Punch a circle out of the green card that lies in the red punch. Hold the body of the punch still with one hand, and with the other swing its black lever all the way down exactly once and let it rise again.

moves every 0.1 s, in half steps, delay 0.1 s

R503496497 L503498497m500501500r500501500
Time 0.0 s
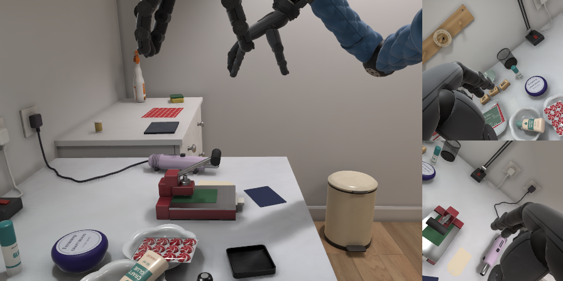C518 R530526460500600500400500506096t517487622i529606624m506607625r482607621e612523483 L499507364500600500600500494096t517513622i529394623m506393625r482393621e526470284

R499500496501496502500t500506502i499494501m500494500r501494500 L504500502501502502500t500496501i500504501m500505500r500505500
R495504494501488504500t500511502i499489501m500488500r501488500 L508502509504506505500
R487512488502478509500t500512501i499489501m500488500r501489500 L513510524507510508500i500504501m500505500r500505500
R476522481503470513500t500512500i499490500m500488500r501489500 L517518538511512509500t500493501i499506500m500505500r500505500
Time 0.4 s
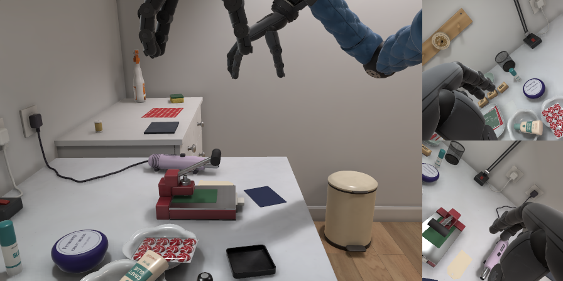C518 R528528459498600501400498500086t517495624i528597625m506598625r483598621e612524482 L499508366498600502600502491095t517509623i529398625m506398625r482398621e526471284

R465530478503464513500t500504500i500498500m500499500r500495500 L522524553512514511500t500492501m500505500r500505500
R456532474506464513500t500516500i499490500m500496500r500496500 L524528561512516511500i500504500m500505500r500505500
R451534474506464513500t500501500i500500499m500499500 L525532566512516511500t500496500i500505500m500505500r500505500
R449534475508464512500t500510500i500495500m500496500 L525534566512514511500t500497500i499505500m500505500r500505500e497520540
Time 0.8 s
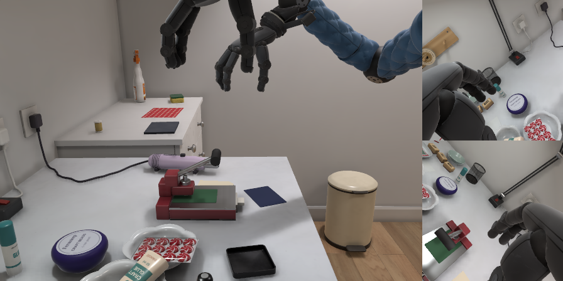C518 R519535455488599502404489473064t517509624i527587625m506591625r484590621e612527481 L504514379491599511597511481080t517501624i528404625m506404624r483404621e525475289

R449532475508464512500t500495499i500502500m500498500 L525534566512514511500t500497500i500505500m500505500r500505500
R449532475508464512500m500499500 L524534564512516511500t500496500i500505500m500505500r500505500
R448532477509464511500 L521536564512516511500i500505500m500505500r500505500
R446532481509464511500e448508492 L521538564512516511500t500497500i500505500m500505500r500505500
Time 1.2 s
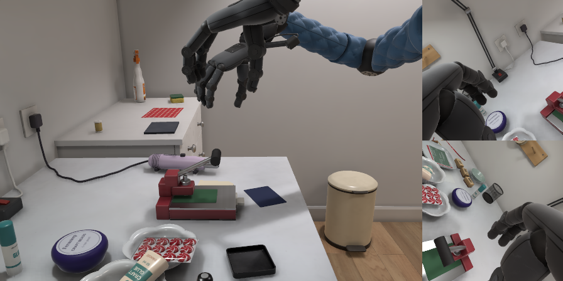C518 R506544449479598504419485444067t517506623i527588625m506589625r484590621e604521483 L509523397484596522593522470068t517496624i527412625m506411624r484411621e525482300

R446530481509464511500t500499500 L521540564512516511500t499497500i500505500m500505500r500505500
R446532478509464508500 L518542564513514512500t499497500i500505500m500505500r500505500
R448534479511464506500 L516544561512514511500t500497500i500505500m500505500r500505500e505568536
R446534481511462506500 L514544559514516509500t500497500i500505500m500505500r500505500e506588534
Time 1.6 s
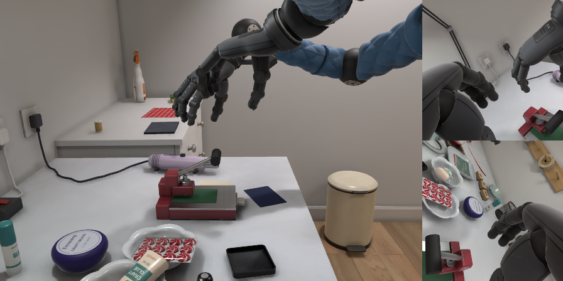C518 R494551446473596504435485425068t517505623i527589625m506589625r484590621e594528480 L512532410480593530587531463060t517494624i527417625m506416625r484417621e526488307

R449536481511464506500 L512548559515516511500t500497500i500505500m500505500r500505500e511594531
R452538481511464506500 L507550557513516512500t500497500i500505500m500505500r500505500e518596527
R460542482512464505500 L505552551511516512500t500496500i500505500m500505500r500505500e523592523
R467542484512464505500 L500550543512514511500t500496500i500505500m500505500r500505500e523578514
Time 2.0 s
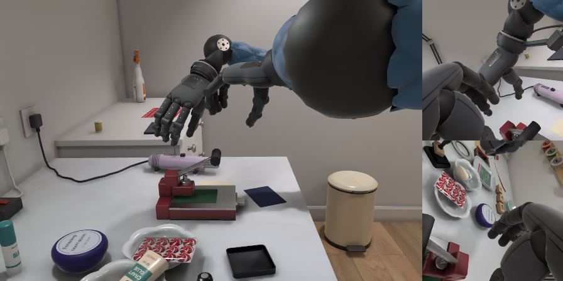C518 R482561441468595503463491407068t517505623i527589625m506589625r484590621e576536470 L513544425477588542578543455049t517490624i526424625m506424625r485424621e530512315

R477540486513464502500 L495546531513514512500t500496500i500505500m500505500r500505500e520570504
R485532489511464501500 L491538521513514512500t500495500i500505500m500505500r500505500e517566496
R492522491508470501500 L491530511511512509500t500495500i500505500m500505500r500505500e515554493
R498512494507480502500 L495518504507508505500t500494500i500505500m500505500r500505500e512536492
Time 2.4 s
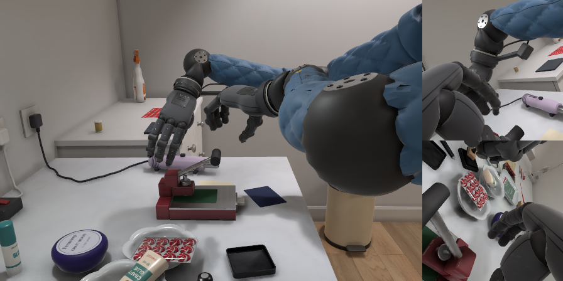C518 R478569439466594502487497401068t517505623i527589625m506589625r484590621e569537465 L512553431475582551570552451039t517485624i526430625m506429625r485429621e533523316

R502506496506490500500 L500508500503504503500t500494500i500505500m500505500r500505500e509522495
R503500497503496500500 L500500497501502502500t500494500i500505500m500505500r500505500e503510497
R502496499 L500498497t500494500i500505500m500505500r500505500e500502500
Lt500494500i500505500m500505500r500505500
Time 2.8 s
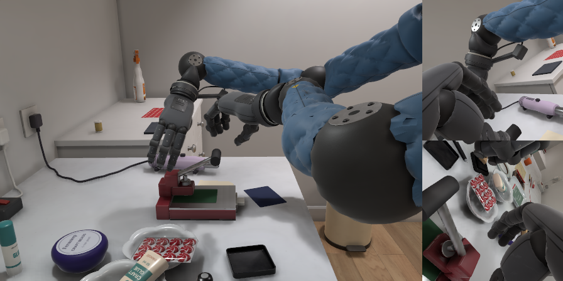C518 R477571439466594502494500400068t517505623i527589625m506589625r484590621e566536463 L511555432475581554568554450025t517478624i525436625m506435625r486436621e535529315

Lt500494500i499505500m500505500r500505500
Lt500494500i499505500m500505500r500505500
Lt500494500i499506500m500505500r500505500
R505494496 L503492497t500494500i499506500m500505500r500505500
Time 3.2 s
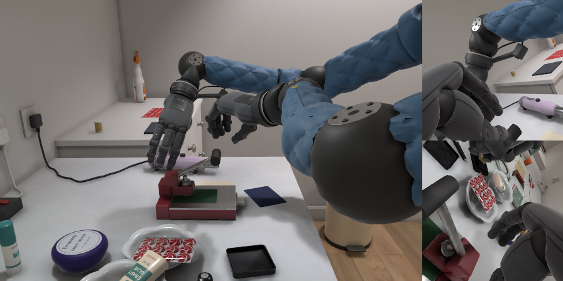C518 R477570439466594502494500400068t517505623i527589625m506589625r484590621e566536463 L511555432475581554568554450012t517471624i524442625m506442625r486442621e534529315

Lt500494500i499506500m500505500r500505500
L502494496t500494500m500505500r500504500
Lt500493499i500502499r500503500
Lt500493499
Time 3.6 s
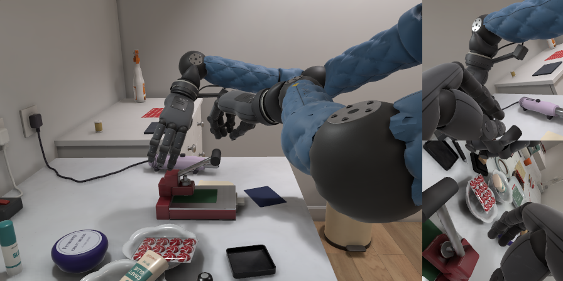C518 R477570439466594502494500400068t517505623i527589625m506589625r484590621e566536463 L511554431475581554568554450000t517463624i524449625m506448625r487447621e534529314

Rt500503500i500499500m500498500r500499500 Lt500493498i500504498m500502499
R503508497t500509500i499493500m500493500r501493500 L499500498t502483493i499511496m500505497
R506522498t500513500i499488500m500488500r501488500 L497502500t502486494i499510496
R507540496t500513500i499488500m500488500r501488500 L491506502t501495498i500505498m500501499
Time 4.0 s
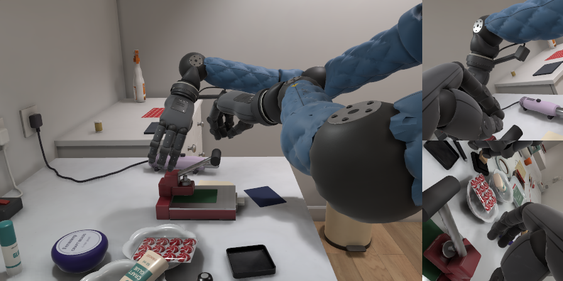C518 R478572439466594502494500400058t517510623i527584625m506585625r484585621e566537463 L510555431475581554568554450000t516458623i524449625m506450624r487449621e534529314

R505552496t500510500i499488500m500488500r501488500 L486510505t501500500i500502499m500500501
R502544496t500508500i500495500m500495500r500495500 L481516506i500501499m500500501
R503528497t500497500i500498500m500495500r500495500 L483520504m500501500
R504512499t501507499i500495499m500497499r500495500 L489520502t500499499
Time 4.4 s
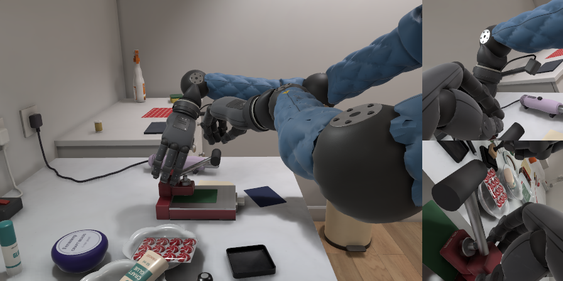C518 R478582438466594502494500400037t516520624i526573625m506574625r485573621e568540461 L507558433475581554568554450000t517460623i524448624m506450625r487449621e535529316

Rt502520495i499487497m500494498 L494516500
R502498499t503532490i499482495m500491497 L496510498
R502498499 L499504498i500502500
Rt503531491i498480495m500488497r500497500 L502500499t501498500
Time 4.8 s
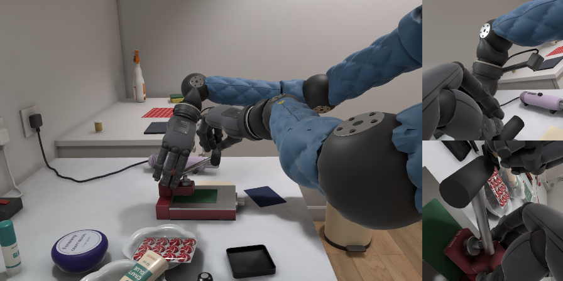C518 R478583438466594502494500400034t516522623i526572625m506573625r486568621e568541461 L505562434475581554568554450000t516460623i524448624m506450624r487449621e537531317

Rt504530491 Lt501497500
Rt503528492i499482495m500489497 L502498496i500503499
Rt503525493i499484496m500490497
Rt503522494i499485496m500491497
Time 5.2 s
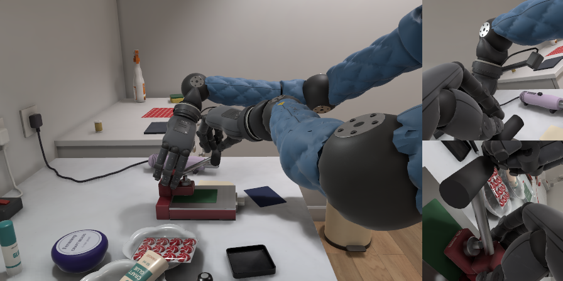C518 R478583438466594502494500400034t516521623i526572625m506572625r486565621e568541461 L505562433475581554568554450000t517460623i524449625m506450624r487449621e537532317

Rt503521495i499486497m500492498
Rt502519495i499487497 L502502499
Rt502519496 L501512502
Rt502518496i499488497m500493498 L504520502e508506506
Rt502519496 L507524499e507508505
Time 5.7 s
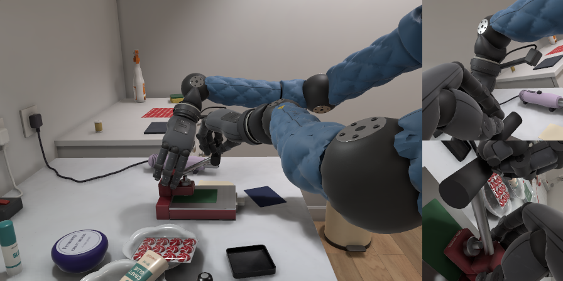C518 R478583438466594502494500400035t517521623i526572625m506572625r486565621e568541461 L505564434476581554568554450000t517460623i524449625m506450624r487449621e538532317

L507526496t501489496i499507497m500502498e510514502
Rt503521495i499487497m500492498 L507528496t503477490i499514494m500506497e515522502
L503530497t504470484i499518491m500508495e520528504
L499530498t504474487i498519492m500507496r500504500e521528506
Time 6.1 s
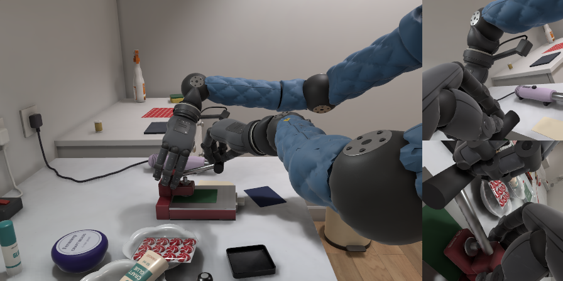C518 R478583438466594502494500400035t517521623i526572625m506572625r486565621e568541461 L507570434476581554568554450000t516457622i524449625m506451624r487449621e540535318

L500526500t504481491i499517493m500505497
L500522500t503485494i499514494m500504498r500499500
L498524501t503491496i499512495m500504498r500501500
L498524501t502496499i499509497m500503499
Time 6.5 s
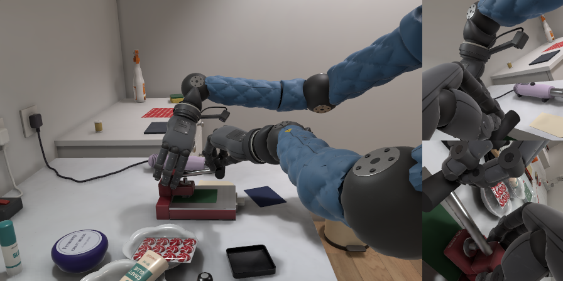C518 R478583438466594502494500400035t517521623i526572625m506572625r486565621e568541461 L507573434475580554567555450000t516454621i524448625m506449624r487451621e542539318

L497524500t501501501i499508498m500502500
hold
Lm500503499
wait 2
L500510494
L504494489
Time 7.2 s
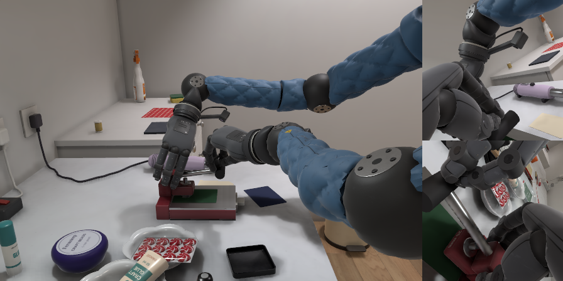C518 R478583438466594502494500400035t517521623i526572625m506572625r486565621e567541461 L507573435475580554567555450000t516453621i524447626m506448625r487452621e543539319

L501476489i499507497r500496500
L496462493t502498499m500503499
L492454497i500504498
R503498500t502522495i499486497 L495454497t502494498i500504498e483472499
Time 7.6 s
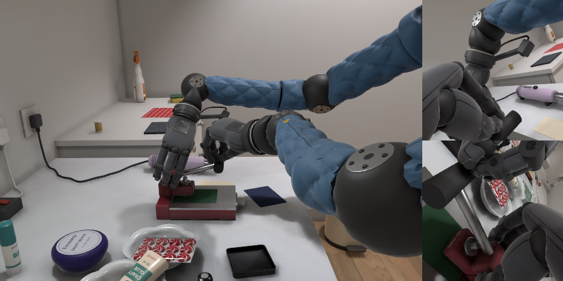C518 R478583438466594502494500400035t517521623i526572625m506572625r486565621e568541461 L506567434475581554568554450000t516458623i524450625m506450624r487449621e541538317

L503454492t502492498i500505498m500502499e483476493
L515458490t502491498e486484491
L513472491t502494498i500503498m500501499e492492494
R502498499 Lt501500500i500499500m500499500e499496498
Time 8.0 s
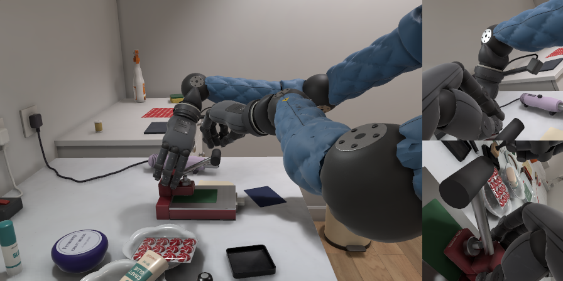C518 R478583438466594502494500400035t516521623i526572625m506572625r486565621e568541461 L507559432475581554568554450000t516458623i524450625m506450624r487448621e537533315

Lt501501500
Rt503520495i499487497 Lt501499499
hold
Lm500501500
L502498499
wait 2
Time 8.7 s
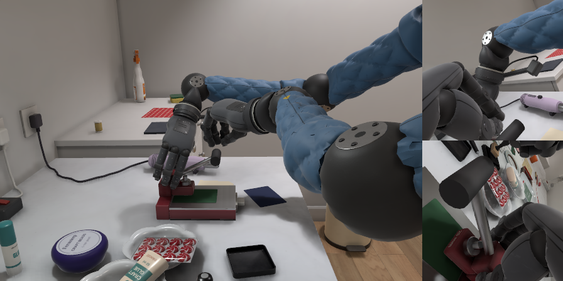C518 R478583438466594502494500400035t517521623i526572625m506572625r486565621e568541461 L507558432475581554568554450000t516460623i524451624m506450624r487448621e537533315

Rt502515497i499490498m500494498 L506492495t500499500i500496501m500499500
Rt501505499i500497499m500498499 L514486488t500512502i502483504m500486503r499487503
Rt500499500i500501500m500501500r500501500 L520476477t499534503i504460503m500466504r497467504
R502496499t500499500i500501500m500501500r500502500 L528468468t501547500i505447498m500449500r496456501
R503486497t500498500i500501500m500502500r500503500 L534462457t501541496r496460496
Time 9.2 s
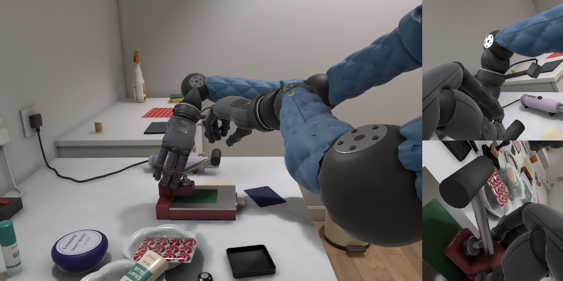C518 R478583438466594502494500400038t517520623i526574625m506574625r486566621e568541461 L510555429475581554568554450040t515482626i526424629m506426629r485426626e535533311

R503470497t500498500i500502500m500502500r500503500 L535458449i502478494e477492459
R506444500t500495500i501505500m500505500r499507500 L531460441m500492497r499489497e476490454
R508422503t500490500i501510500m500509500r499512500 L528464438500500500500t500503499m500496499e481492453
R514404509t500486500i501514500m500514500r498518500 L524468439e485494455
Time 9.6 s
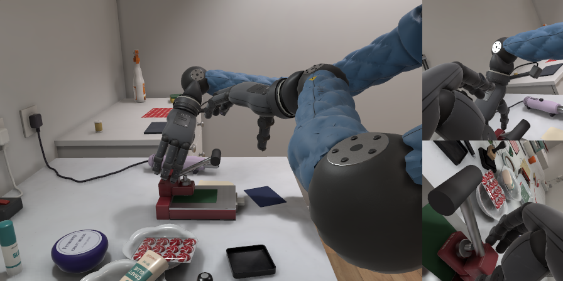C518 R479577439466594502494500400043t517517623i526576625m506577625r485570621e568539462 L517548419475580554568554450096t516513622i529397624m506395625r482394621e531532304

R522398516t500484500i501516500m500516500r498521500 L521474445t501499500i500497499e487494458
R531404523t501486501i502516500m500517500r498517500 L516480454
R536418529t500484499i501512500m500517500r498518499 L513484463
R535440528t500488498i501507499r499511500 L509488474
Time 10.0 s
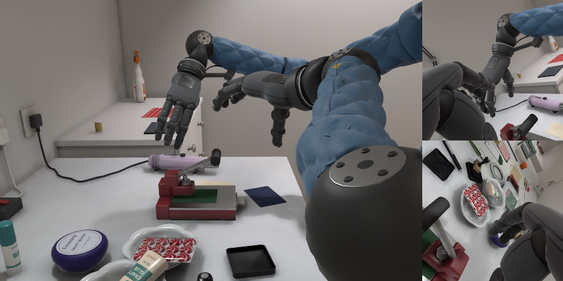C518 R483556442465594502494500400081t517499624i528596625m506596625r483594622e569531468 L521542407475580554568554451096t517514621i529396624m506393625r482393621e528531294

R531456523i501506498m500506499r499507500 L504492483
R523472517r500503500
R516482510i500503499
R510492505
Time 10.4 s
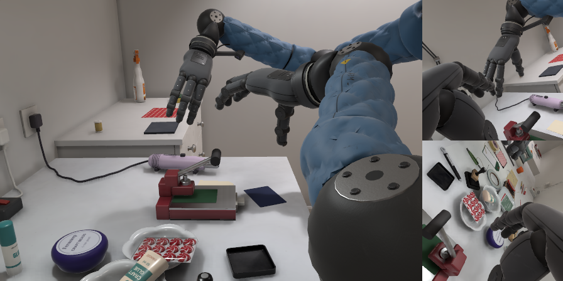C518 R489546448465594502494500400096t517487622i529606623m506607625r482606621e574527472 L522541404475580554568554450096t517513621i529395624m506393625r482393621e528531291

hold
hold
hold
hold
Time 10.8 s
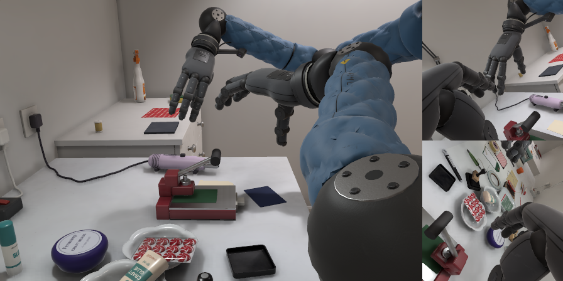C518 R490546449466594502494500400096t517487622i529606623m506607624r482606621e574527473 L522541404475581554568554450096t517513621i529395624m506393625r482393621e528531291

hold
hold
hold
hold
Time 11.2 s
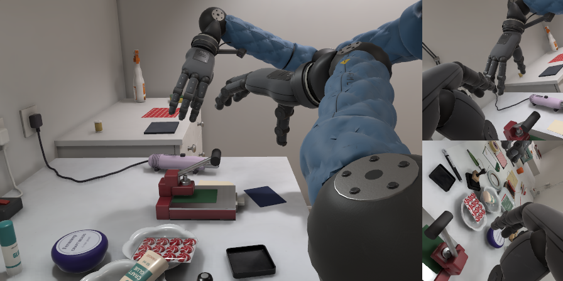C518 R490546449466594502494500400096t517487622i529606623m506607624r482606621e574527473 L522541404475581554568554450096t517513621i529395624m506393625r482393621e528531291

hold
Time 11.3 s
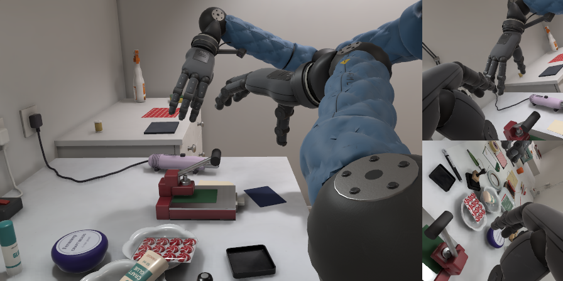C518 R490546449466594502494500400096t517487622i529606623m506607624r482606621e574527473 L522541404475581554568554450096t517513621i529395624m506393625r482393621e528531291

R503496497
done
